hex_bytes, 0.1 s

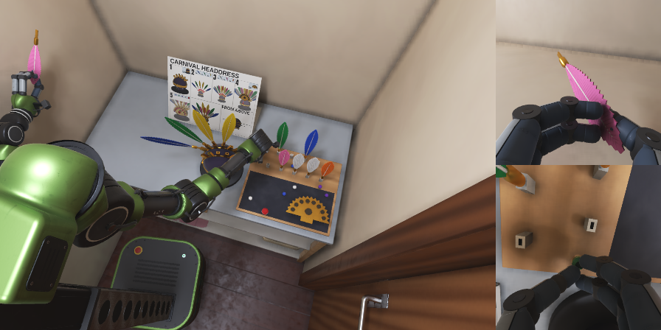R 45 1164 575, -1 100 -9, -3 -9 -100, 0, tips 0 -7 144, 12 10 148, -12 3 144. L -714 748 689, 5 -38 92, 3 93 38, 0, tips 0 22 146, 12 13 123, -12 14 121. Base. Camera 2022, 0 91 42, 100 0 0

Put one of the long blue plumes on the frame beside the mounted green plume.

7F28357CD8028207CAFFF800800800800800800800800800800800800800800800FF4800800800800800800800800800800800800
